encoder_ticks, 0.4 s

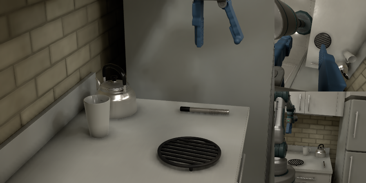R joints -92 5 104 0 71 95, 20 446 354, 0 0 -100, 5 100 0, 77. Torso joints 262. Camera -1056 277 625, 90 28 -34, 29 -96 -3
1007,2108,3229,2044,2853,3126,77,262

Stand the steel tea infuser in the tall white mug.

1057,2125,3338,2028,2715,3211,64,262
